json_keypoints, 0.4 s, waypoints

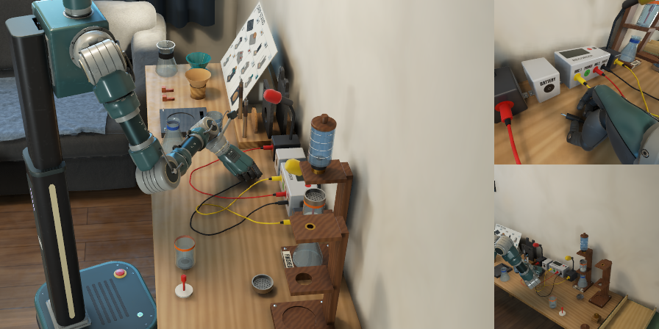R 523 -151 772, 49 10 -87, 28 -96 4, 13, tips 17 27 106, 17 67 108, 6 44 74, -10 40 66, -22 39 59. Base. Camera -358 -1776 2175, 38 71 -59, 90 -44 4
{"arm": {"points": [464.4, -163.5, 876.3, 518.6, -135.1, 771.8, 527.8, -167.0, 773.2], "thumb": [17.0, 27.2, 106.5], "index": [17.3, 67.1, 107.9], "middle": [6.2, 43.7, 73.8], "ring": [-9.9, 40.0, 65.8], "little": [-21.6, 38.9, 59.3]}, "base": [0.0, 0.0, 0.000]}

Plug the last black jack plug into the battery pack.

{"arm": {"points": [467.7, -162.5, 860.6, 521.3, -132.9, 756.0, 531.2, -165.2, 757.4], "thumb": [17.0, 26.6, 106.4], "middle": [6.2, 44.2, 73.1], "ring": [-9.9, 39.9, 65.8], "little": [-21.2, 39.2, 58.5]}, "base": [0.2, 0.0, 0.000]}
